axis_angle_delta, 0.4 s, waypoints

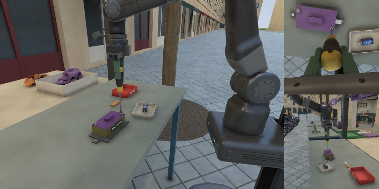R 560 33 228, 0 -1 -100, -5 -100 1, 31. Base. Camera 364 643 404, 16 -91 -38, -99 -17 0

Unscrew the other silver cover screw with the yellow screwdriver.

position: 0.1 0.1 0.5; rotation: 0.00 -0.01 -1.00 40.4; gripper: 0.0
base: 0.0 0.0 0.0
